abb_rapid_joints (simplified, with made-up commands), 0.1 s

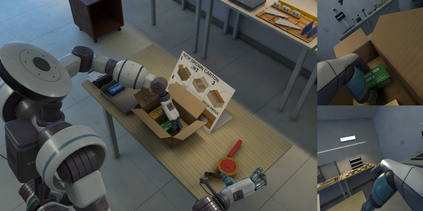R joints 6 32 50 127 59 -62 43, 532 -571 360, 70 45 -55, 67 -68 30, 119, tips 21 -14 152, 30 130 154, 6 130 155. L joints 84 33 -89 90 95 -48 -44, 656 -23 30, 1 -1 -100, 1 100 -1, 54, tips 21 -20 153, 30 -93 155, 6 -94 154. Torso joints 514. Base. Camera -102 -838 1483, 42 51 -75, 76 -65 -1
T_ROB_R: MoveAbsJ [5.9,32.0,49.9,127.3,59.1,-61.7,43.3], v10, fine, tool0;
T_ROB_R: g_MoveTo 119.0;
T_ROB_R: Set_thumb [21.3,-13.6,151.9];
T_ROB_R: Set_index [29.9,129.6,153.6];
T_ROB_R: Set_middle [5.8,130.3,154.5];
T_ROB_L: MoveAbsJ [84.2,33.4,-89.3,90.5,94.7,-47.5,-43.5], v10, fine, tool0;
T_ROB_L: g_MoveTo 53.6;
T_ROB_L: Set_thumb [21.4,-19.8,153.4];
T_ROB_L: Set_index [30.0,-93.4,155.1];
T_ROB_L: Set_middle [5.8,-94.2,154.5];
Set_torso [514.3];
Set_base [0.0,0.0,0.0];

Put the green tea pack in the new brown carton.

T_ROB_R: Set_thumb [21.2,-13.5,151.9];
T_ROB_L: MoveAbsJ [84.2,33.4,-89.4,90.5,94.6,-47.5,-43.4], v10, fine, tool0;
T_ROB_L: g_MoveTo 54.8;
T_ROB_L: Set_thumb [21.4,-19.1,153.4];
T_ROB_L: Set_index [30.0,-93.6,155.0];
T_ROB_L: Set_middle [5.8,-95.1,154.4];
Set_base [0.1,0.0,0.0];
